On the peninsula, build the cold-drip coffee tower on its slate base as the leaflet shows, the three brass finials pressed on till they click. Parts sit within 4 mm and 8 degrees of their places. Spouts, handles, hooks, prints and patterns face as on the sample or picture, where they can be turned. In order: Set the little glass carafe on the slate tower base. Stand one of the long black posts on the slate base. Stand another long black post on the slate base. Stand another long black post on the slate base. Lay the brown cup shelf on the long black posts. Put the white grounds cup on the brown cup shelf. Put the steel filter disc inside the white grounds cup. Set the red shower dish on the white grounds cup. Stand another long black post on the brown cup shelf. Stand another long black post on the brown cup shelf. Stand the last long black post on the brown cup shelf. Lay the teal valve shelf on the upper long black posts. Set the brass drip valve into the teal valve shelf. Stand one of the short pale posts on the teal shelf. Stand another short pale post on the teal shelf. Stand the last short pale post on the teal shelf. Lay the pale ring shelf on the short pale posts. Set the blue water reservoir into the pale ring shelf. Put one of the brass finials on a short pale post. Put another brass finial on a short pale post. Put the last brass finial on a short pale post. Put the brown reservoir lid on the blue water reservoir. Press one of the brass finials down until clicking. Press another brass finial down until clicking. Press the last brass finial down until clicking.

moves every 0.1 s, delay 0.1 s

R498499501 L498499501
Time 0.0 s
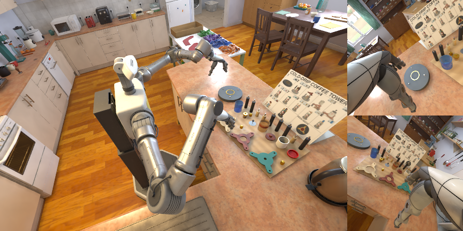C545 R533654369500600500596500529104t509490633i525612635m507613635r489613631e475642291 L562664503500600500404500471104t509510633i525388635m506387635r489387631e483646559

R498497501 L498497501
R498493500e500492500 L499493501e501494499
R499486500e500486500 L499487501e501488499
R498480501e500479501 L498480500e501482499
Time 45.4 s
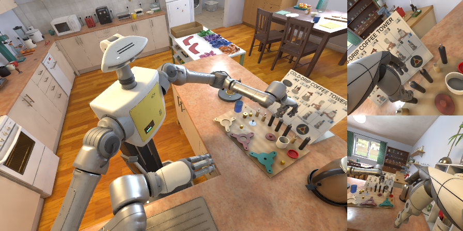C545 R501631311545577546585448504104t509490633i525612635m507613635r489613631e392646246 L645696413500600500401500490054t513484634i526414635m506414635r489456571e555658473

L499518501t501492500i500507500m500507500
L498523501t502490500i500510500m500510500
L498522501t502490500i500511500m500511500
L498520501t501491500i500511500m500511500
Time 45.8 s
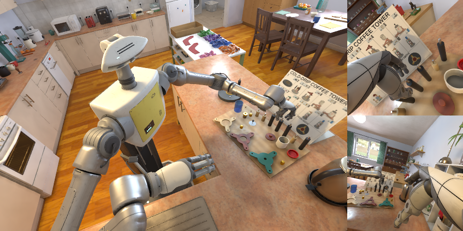C545 R501631311545577546585448504104t509490633i525612635m507613635r489613631e392646246 L645704414500600500401500490038t514476634i526422635m506422635r489456571e554661472

L499516500t501492500i500511500m500511500
L499512500t501492500i500504500m500505500
L499508501t500498500i500504500m500504500
Lt500498500i500503500
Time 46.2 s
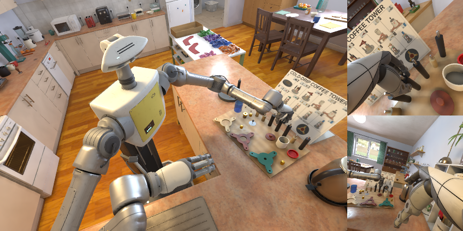C545 R501631311545577546585448504104t509490633i525612635m507613635r489613631e392646246 L645710413500600500401500490018t516467634i526432635m506433635r489456571e553664471

Lt500496499i499503500m500503499
Lt502481494i498508497m500509496r500500497
Lt503468486i497514494m499514492
Lt504467485i497516493m499516492r500500497
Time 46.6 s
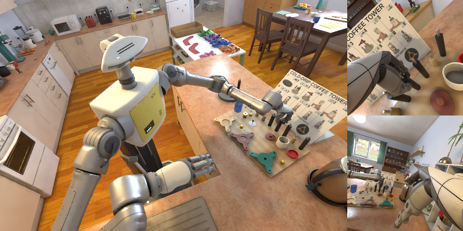C545 R501631311545577546585448504104t509490633i525612635m507613635r489613631e392646246 L645711414500600500401500490014t516465633i526434635m506435635r489456570e552665471

Lt503467485i497518493m499517492r500500497
L499498500t503469486i497519493r500500497
L499493500t503469486r500500497
L499486501t503469486m501515493r500499497
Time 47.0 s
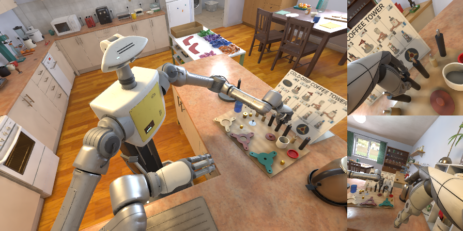C545 R501631311545577546585448504104t509490633i525612635m507613635r489613631e392646246 L645711414500600500401500490011t516463633i526434635m504437634r489456566e552665471

L498475502t503469486r500499497
L497466504t501476490i497516494m502511495r500499497e507483507
L495457507t500480492i497514495m501509496r500499497
L494450509t500481493
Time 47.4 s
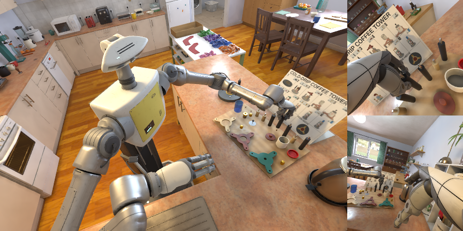C545 R501631311545577546585448504104t509490633i525612635m507613635r489613631e392646246 L644700415500600500401500489012t516463633i526434635m506437635r489455562e554661473

L493448510t500479492m500510495r500499498
L492450511t501477491i497515495m500511495r500499499
L491459513t501475490i497516494m500512494
L490468516500499501500t501475490
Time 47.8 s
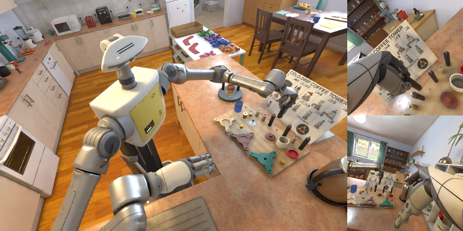C545 R501631311545577546585448504104t509490633i525612635m507613635r489613631e392646246 L642679419501600500401501490012t516463633i526434635m506437635r489454560e556652479

L485481524500498501500t500476490
L480491532500498500500t500476490e485491530
L476500540500498500500t500476490m500511494
L473506545500497500500t500476490
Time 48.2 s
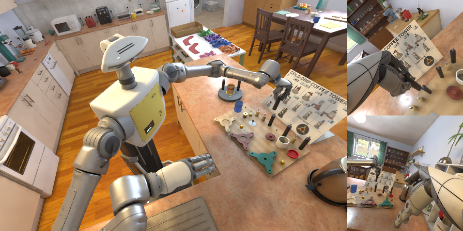C545 R501631311545577546585448504104t509490633i525612635m507613635r489613631e392646246 L635673430501600500401501487012t516463633i526434635m506437635r489453560e552647488

L471512546500497500500t500476491
L471514546500497501500t500475490m501512494
L472514545500497501500t500474489i496517493
L472514544500497500500t500474489
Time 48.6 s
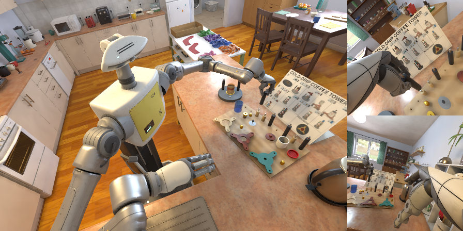C545 R501631311545577546585448504104t509490633i525612635m507613635r489613631e392646246 L623678449501600499401501483012t516463633i527434635m506436635r489453560e538646506

L472514544500497500500t500474490
L471514545t500474490
L471514545500498500500t500474489m499513494
L472514546500497500500t500474489
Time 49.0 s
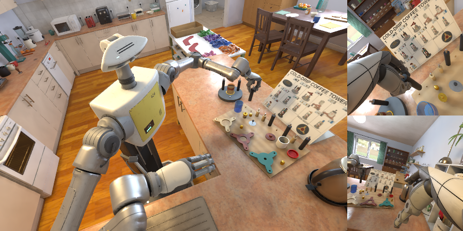C545 R501631311545577546585448504104t509490633i525612635m507613635r489613631e392646246 L612684468501600499402501480012t516463633i526434635m507436635r489453560e520643520

L472515545501496500500t500474489i497516494m499512494
L472515545501497500500t500473489i497517494m500513494
L472516544500497501500t500472488i497518493
L473516542500497501500t500473488e461503510
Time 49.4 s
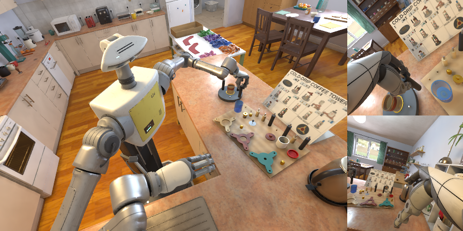C545 R501631311545577546585448504104t509490633i525612635m507613635r489613631e392646246 L600690488502600499403501475012t516463633i526434635m506436635r489453560e501644529

L477516536501498500500t500474489i497517493e467503507
L481515529t499475490m500512494e473504504
L487512520501499500500t499476490i496516494e482505501
L492509512500499500500t499476491i496515494e489504500
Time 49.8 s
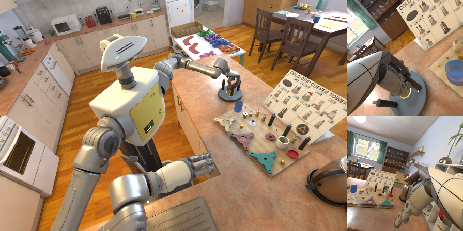C545 R501631311545577546585448504104t509490633i525612635m507613635r489613631e392646246 L592697502501600499404501473012t516463633i527434635m507436635r489453560e486645532

L496505505t498480492i496513495m499510495e495502500
Lt498486495i497511496m499507496
Lt498486495m500507497
Lt498484495m500507497
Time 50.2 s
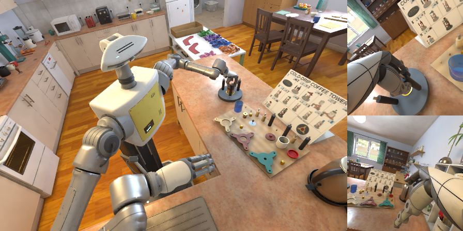C545 R501631311545577546585448504104t509490633i525612635m507613635r489613631e392646246 L591700504501600499404501472012t516464633i527434635m506437634r489453560e483646532

Lt499480493i497513495m500509496
Lt499478492
Lt499478492i497514495
L499499499t499478492
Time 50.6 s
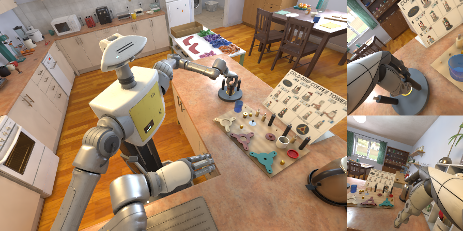C545 R501631311545577545585448504104t509490633i525612635m507613635r489613631e392646246 L591699504501600499404501472012t516464633i527434635m506437634r489453560e483646532

Lt499479492
Lt498479492
Lt498479492
Lt498479492
L498500500501500499500t498479492
L497502499502500498500t498479492
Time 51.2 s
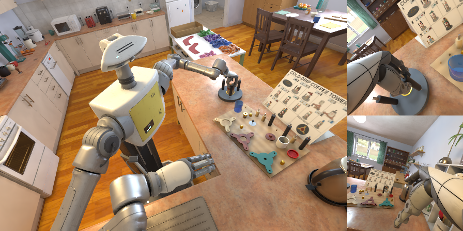C545 R501631311545577545585448504104t509490633i525612635m507613635r489613631e392646246 L591699504501600499404501472012t516464633i527434635m506436634r489453560e483647532

L497504499502500498500t498479492
L498505499t498479492
L499505500t498479492
L499505500t498479492
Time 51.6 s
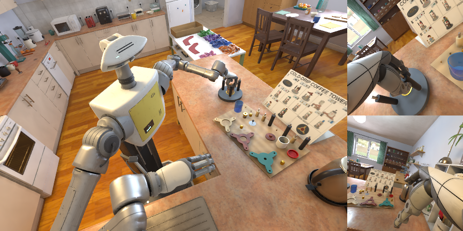C545 R501631311545577545585448504104t509490633i525612635m507613635r489613631e392646246 L590701504503600502404504472012t516464633i527434635m506436634r489453560e482649531

L499507500t498479492
L499510500t498479492
L498511500t498479492
L498511501t499476491i496516494m500511495
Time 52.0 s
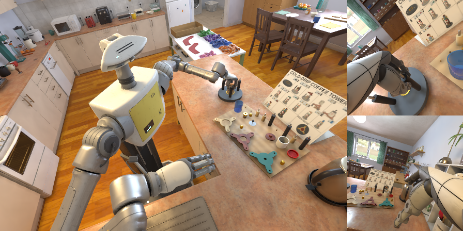C545 R501631311545577545585448504104t509490633i525612635m507613635r489613631e392646246 L590704504503600502404504472012t516464633i527434635m506437634r489453560e482651530

L499510501500500500500t499472489i496518493m500513494
L499508501t500469486i495520492m500514493
Lt500469486
Lt500469486
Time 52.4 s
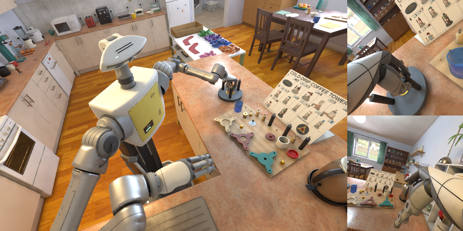C545 R501631311545577546585448504104t509490633i525612635m507613635r489613631e392646246 L590706504504600502404505472012t516463633i527435635m506437634r489453560e482653530

Lt500469486
Lt500470487
Lt499471488i497520492
L499505501t499485495i498510497m500507497
L499501500t500499500i499500500m500501500
L499499500t500501500i499499500m500499500
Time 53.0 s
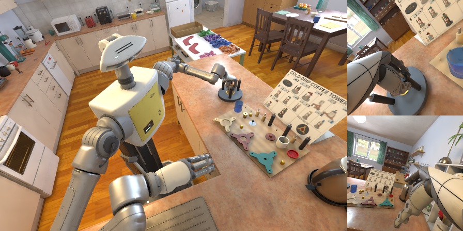C545 R501631311545577546585448504104t509490633i525612635m507613635r489613631e392646246 L590706504504600502404505472012t516464633i526434635m506436634r489453560e482653530

hold
Lt500500499i500500499m500499500
L498498500i500499500m500499500
L498494500t499504500i500495500m500494500
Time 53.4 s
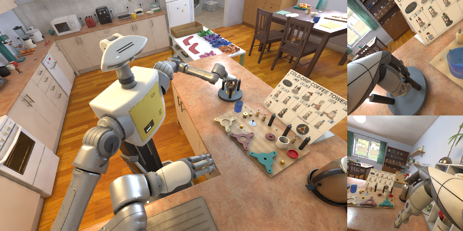C545 R501631311545577545585448504104t509490633i525612635m507613635r489613631e392646246 L590706504504600502404504472017t516466633i526432635m506435635r489453560e482652530

L499488500t498509501i499491500m500488500r500502505
L499479500t498512501i499488500m500486500r500503507
L499470500t498512501i500489500m500488501r500503507e503480507
L498467496t498512500i500490500m500490500r500501506e504479507
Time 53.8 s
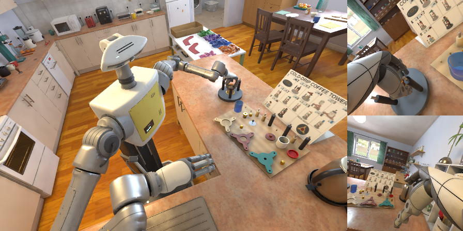C545 R501631311545577545585448504104t509490633i525612635m507613635r489613631e392646246 L590700504504600502404504472038t514476634i525421635m506422635r489456565e482650531

L498471490t498511500i500490500m500490500r500500504e507484504
L498481479500501500500t498511500i500489500m500489500r500500503e510491501
L498492466500503501500t498511500i500489500m500489500
L498502456500505501500t498511500i500489500m500489500r500500501
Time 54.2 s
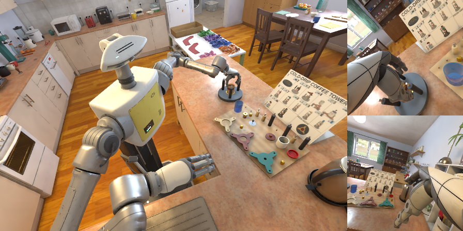C545 R501631311545577545585448504104t509490633i525612635m507613635r489613631e392646246 L590690497504600502404504473065t512489634i525408635m506409635r489457571e484643533

L498507448500506500500t498511500i500489500m500489500
L497511445499506500500t498511500i500489500m500489500
L496514444499507501500t498511499i500490500m500489500
L497515445499507501500t499508499i500493499m500491500e531515486
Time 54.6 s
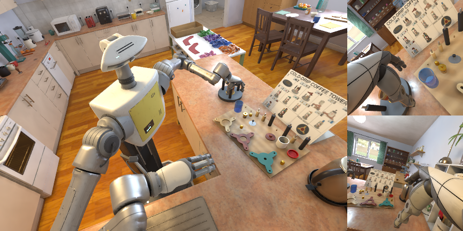C545 R501631311545577545585448504104t509490633i525612635m507613635r489613631e392646246 L589694475503600502402503481094t510504634i525393636m507395635r489457571e494647530

L497515444499507501500
L497515445499507501500i500499500
L497515445499506501500
L497516445499506501500
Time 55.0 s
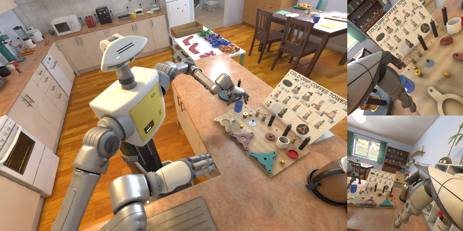C545 R501631311545577545585448504104t509490633i525612635m507613635r489613631e392646246 L588701452502600501400502491104t509510633i525390636m507388635r489457571e507655522

L497516445499507501500
L497516445499507500500
L497516445499506500500
L497517445499506501500e522526461
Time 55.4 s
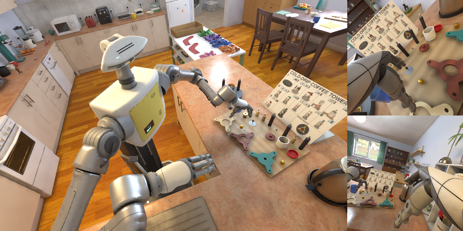C545 R501631311545577545585448504104t509490633i525612635m507613635r489613631e392646246 L587709425501600501400501501104t509510633i526388635m507388635r489457571e521672504

L497517446499507501500
L497517451499506500500
L497517459499505500500
L498514469
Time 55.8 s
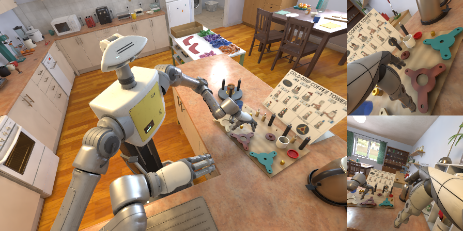C545 R501631311545577545585448504104t509490633i525612635m507613635r489613631e392645246 L586716406500600500400500509104t509510633i526388635m507388635r489457571e527679491

L498511479
L499507489500501500500
L499503497
hold
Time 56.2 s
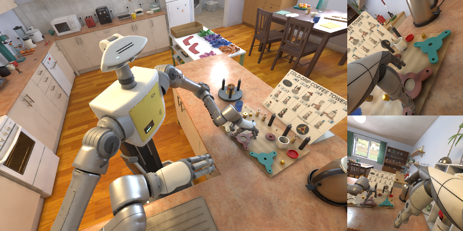C545 R501631311545577546585448504104t509490633i525612635m507613635r489613631e392646246 L586720398500600501401500511104t509510633i526387635m507388635r489457571e529684483

hold
hold
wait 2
L500500502
hold
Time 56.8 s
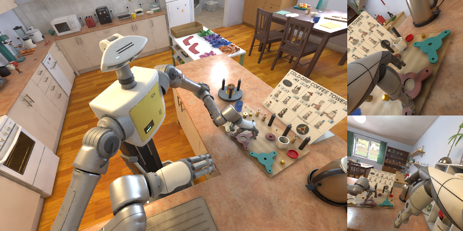C545 R501631311545577546585448504104t509490633i525612635m507613635r489613631e392646246 L586720398500600500401500512104t509510633i526388635m507388635r489457571e528684483

hold
hold
L499505500t501495501i500505501m500504500
L499511500t501492501i500508501m500507500
L499514500t502489500i500510500m500510500e498503500
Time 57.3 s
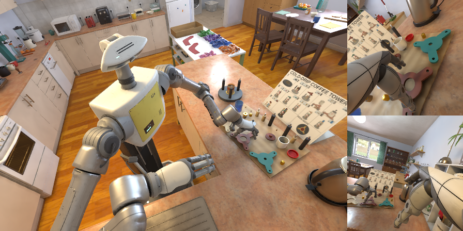C545 R501631311545577546585448504104t509490633i525612635m507613635r489613631e392646246 L586721398500600501401500511104t509509633i525389635m507388635r489457571e528684483

L499513501t502490500i500510500m500511500
L499510501t502491500i500510500m500511500
L499506501t500497500i500501500m500502500
L499503501t500488500i500504500m500505500r500500498
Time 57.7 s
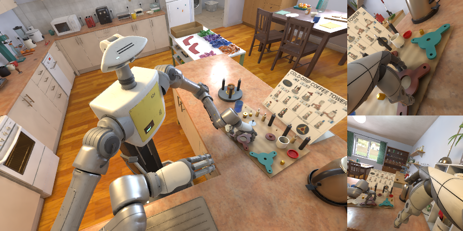C545 R501631311545577546585448504104t509490633i525612635m507613635r489613631e392646246 L586727398500600500401500512079t511496634i525402636m506401635r489457571e527685483

Lt501477499i499508500m500511499r500500497
Lt501470498i499513500m500515499r500500497
Lt501472498m500516499r500500497
Lt501471497i499515500m500519498r500500497
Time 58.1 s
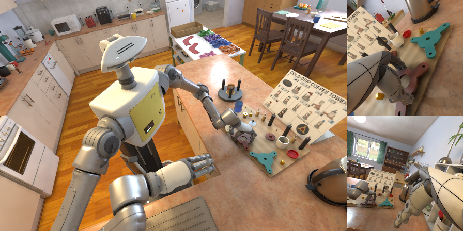C545 R501631311545577546585448504104t509490633i525612635m507613635r489613631e392646246 L586728398500600500401500512075t511493634i525404636m507400635r489457568e526686483

Lt501471497r500500497
L500498501t501471496r500499497
L500493502t501471496r500499497
L500486504t501471496r500499497
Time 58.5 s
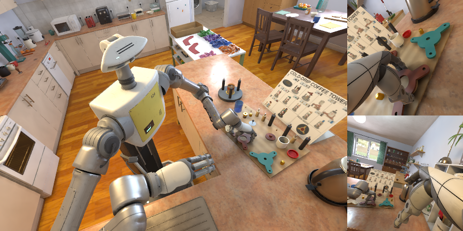C545 R501631311545577546585448504104t509490633i525612635m507613635r489613631e392646246 L586727398500600501401500512072t512492634i525407636m507402635r489456565e526686483

L500478512t501471496r500499497
L500472521t501471496
L501470535500501500500t501471496r500499498e499475533
L502472546500502500500t501471496i500512499r500498499e494467543
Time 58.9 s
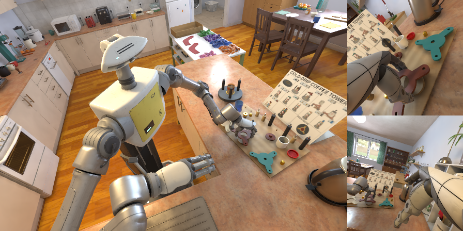C545 R501631310545577546585448504104t509490633i525612635m507613635r489613631e392646246 L586719403500600500401500511072t512492634i525407636m507402635r489455561e527682487

L503474552500503500500t501471496
L503476554500503500500t500472497
L503477555500503500500t500474498i499510500m499517498
L503479554500503500500t500478498i499508500m499514499
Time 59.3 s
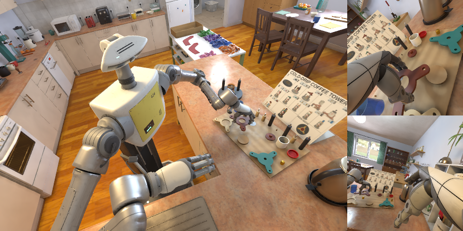C545 R501631311545577546585448504104t509490633i525612635m507613635r489613631e392646246 L588708423500600500401500515072t512492634i526407636m507402635r489453560e522667507

L503480554500503500500t500480499i499506500m499512499
L503480555500503500500t500479499i499507500m499514499
L503481555501502500500t500475498i499509500m499516498
L502482555501502500500t501471497i499511500m500517498
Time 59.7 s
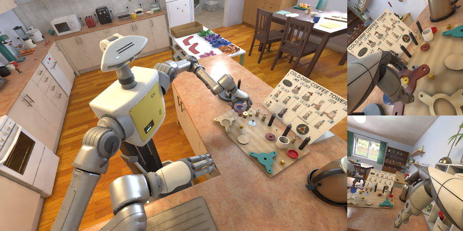C545 R501631311545577546585448504104t509490633i525612635m507613635r489613631e392646246 L590700446500600499402500520072t511493634i526407636m507402635r489453560e511646524

L502483555501503500500t501470497m500518498
L503484555501503500500t501469496i500512499m500519497
L503484556501503500500t501469496
L503484556500503500500t501469496
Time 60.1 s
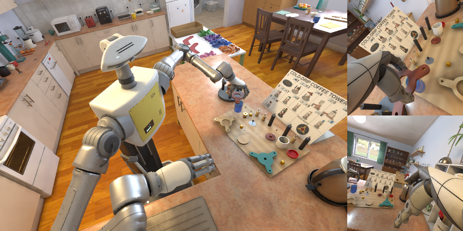C545 R501631311545577546585448504104t509490633i525612635m507613635r489613631e392646246 L591693470500600500403500524072t512492634i526407636m507402635r489453560e499629532

L503487557500502499500t501469496
L503492557501502499500t501469496e480491505
L503498557501503500500t501469496e484503503
L503502555501503500500t501470496e488516501
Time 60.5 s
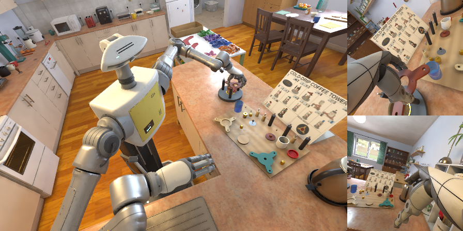C545 R501631311545577546585448504104t509490633i525612635m507613635r489613631e392646246 L593688494501600500404501528071t512492634i526408635m507402635r489453560e489621536

L502504549501502500500t501470496i499511500m499518498e493515500
L501506541501502500500t501471496
L500507528t501472497i499510500
L500506517t500473497m499518498
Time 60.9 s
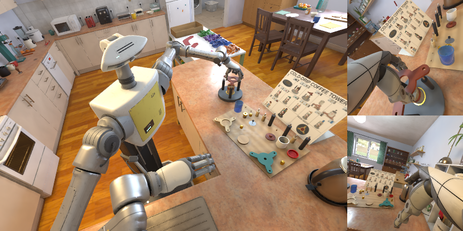C545 R501631311545577545585448504104t509490633i525612635m507613635r489613631e392646246 L594690515500600499405500532071t512492634i526407636m507402635r489453560e485626536

L499503508t500473497m499517498
Lt500474497
Lt500474497
Lt500474497
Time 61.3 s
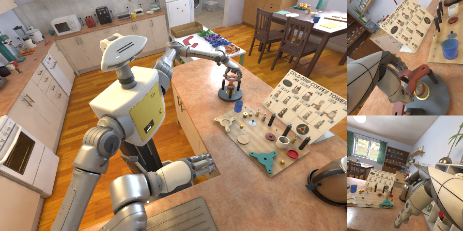C545 R501631311545577545585448504104t509490633i525612635m507613635r489613631e392646246 L595692520500600500405500532072t512492634i526408636m507402635r489453560e485627536

Lt500474497
Lt500474497i499509499
L499498499t500474497
L499498498t500474497m499516498
Lt500476498i499508500
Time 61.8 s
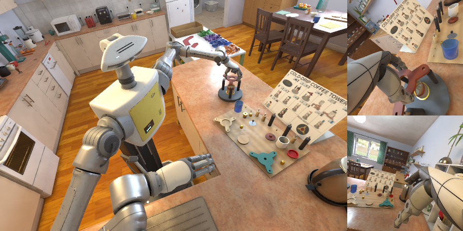C545 R501631311545577545585448504104t509490633i525612635m507613635r489613631e392646246 L595692519500600500405500532072t512492634i526408635m507402635r489453560e485627536

Lt500478498i499507500m500514498
Lt500479498
Lt500479498
L498499499501499500500t500479498
L498500498502497499500t500479498
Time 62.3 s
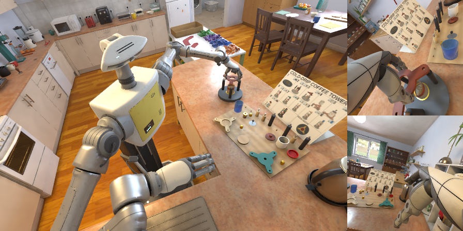C545 R501631311545577545585448504104t509490633i525612635m507613635r489613631e392646246 L595692519500600500405500532072t512493634i526407635m507402635r489453560e485627536

L498500497503495499500t500479498i500507500
L499500496503495499500t500479499
L499500496502496499500t499480499m499513499
Lt499480499
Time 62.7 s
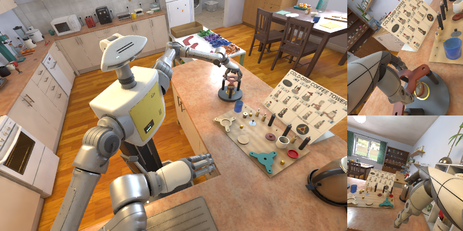C545 R501631311545577545585448504104t509490633i525612635m507613635r489613631e392646246 L595693518501600504403500526072t511493634i526407635m507402635r489453560e484627536

Lt500478498
Lt500475498i499508500m500515498
Lt500474497i499509500m500516498
L498499500t500475498
L499501500t500475498m499515498
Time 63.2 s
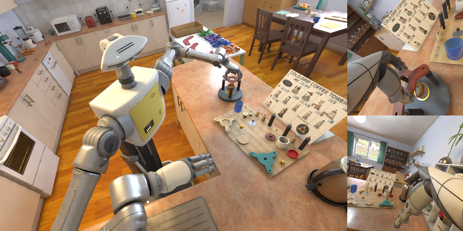C545 R501631311545577545585448504104t509490633i525612635m507613635r489613631e392646246 L595693518501600504403500525072t512493634i526408635m507402635r489453560e484628536

L499502500499500500500t500477498i499508500
L499503500t500477498
L498504500t500477498m500514499
L498504499t500477498
